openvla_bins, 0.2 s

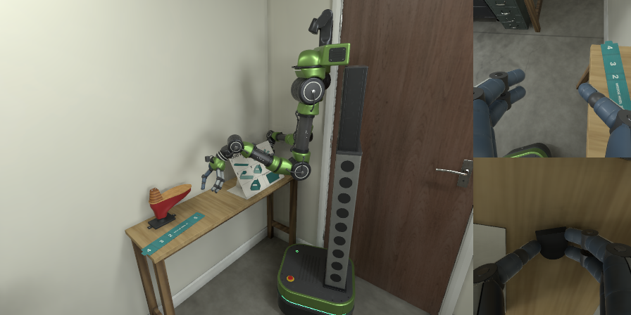R 265 57 2040, 5 92 40, 48 -37 80, 27, tips 0 -22 144, 12 23 146, -12 22 146. L -126 138 1151, -30 91 -27, -73 -4 68, 64, tips 0 41 146, 12 -40 146, -12 -40 147. Base. Camera 830, -6 -93 -36

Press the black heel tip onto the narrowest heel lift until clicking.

131 102 135 156 104 119 26 128 128 128 128 128 128 128 128 128 128 128 128 128 128 128 129 128 128 128 128 128 128 128 128 128 128 128 128
